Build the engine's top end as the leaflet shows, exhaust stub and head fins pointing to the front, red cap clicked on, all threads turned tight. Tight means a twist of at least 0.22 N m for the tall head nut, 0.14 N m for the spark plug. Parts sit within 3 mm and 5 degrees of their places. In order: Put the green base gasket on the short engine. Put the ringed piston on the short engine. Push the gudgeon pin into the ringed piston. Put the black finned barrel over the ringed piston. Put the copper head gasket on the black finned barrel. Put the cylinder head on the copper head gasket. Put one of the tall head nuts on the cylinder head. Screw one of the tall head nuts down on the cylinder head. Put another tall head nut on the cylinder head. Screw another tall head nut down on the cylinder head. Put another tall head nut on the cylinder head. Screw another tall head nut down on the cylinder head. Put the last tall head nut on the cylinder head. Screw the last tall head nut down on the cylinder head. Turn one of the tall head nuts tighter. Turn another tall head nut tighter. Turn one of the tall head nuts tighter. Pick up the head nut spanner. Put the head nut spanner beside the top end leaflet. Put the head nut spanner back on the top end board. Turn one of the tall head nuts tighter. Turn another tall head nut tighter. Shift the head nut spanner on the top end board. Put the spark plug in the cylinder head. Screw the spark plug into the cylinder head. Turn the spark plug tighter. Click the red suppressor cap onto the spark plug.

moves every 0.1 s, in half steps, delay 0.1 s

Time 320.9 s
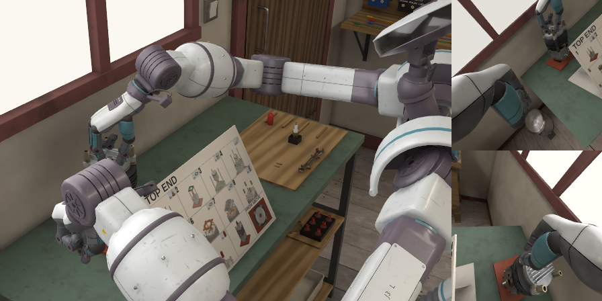C532 R436690556496600499404496474003t522541653i524575655m509554593e537673644 L437689463500600500567500426000t529445600i526439654m508445593e536678380

R501466499
R500478500
hold
hold
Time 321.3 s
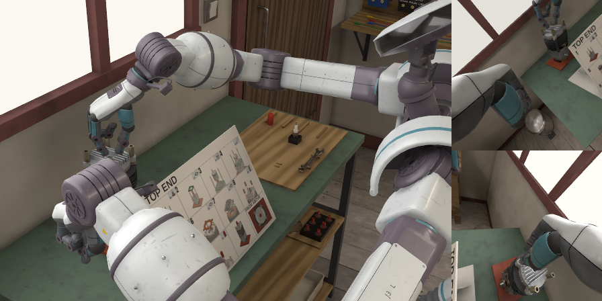C532 R436682556496600499404496474003t522541653i524575655m509554593e536668644 L437689463499600500567500426000t529445600i526439654m508445593e536678380

hold
Rt500499500i500503500
Rt499487502i498516502
Rt499468503i497536502
Rt500457501i498546499
Rt501459497i500535497
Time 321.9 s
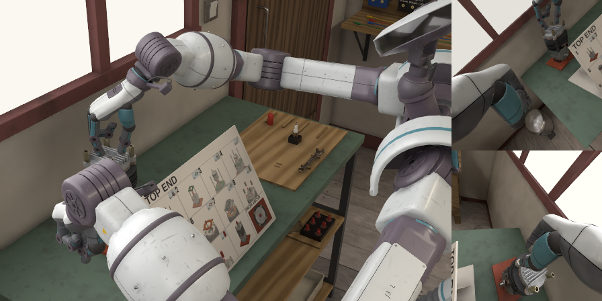C532 R436682556496600499404496474023t521529656i522591657m509554593e535668644 L437689463499600500567500426000t529445600i526439654m508445593e536678380

Rt501473495i501521495
hold
hold
hold
